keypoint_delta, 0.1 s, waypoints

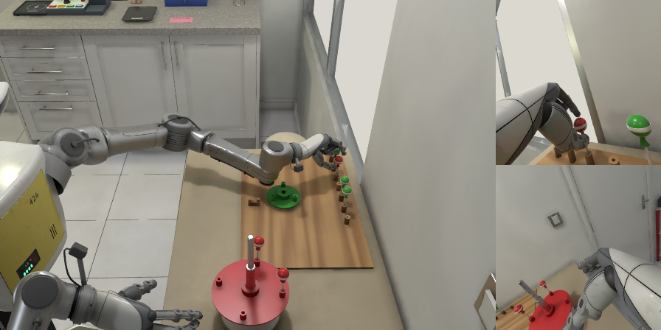R -145 728 504, 57 53 63, 73 2 -68, 104, tips 9 -10 133, 25 112 135, 7 113 135, -11 113 131. L 287 891 1143, 72 68 9, -54 64 -54, 22, tips 14 -24 134, 16 -78 135, 7 -47 79, -11 -43 71. Base. Camera 986, 0 62 78, 100 0 0

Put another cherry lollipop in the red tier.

R500500499500500501500500501 L500500501502498501498504496t501496500i500503500m500499500r500500500 B500500500
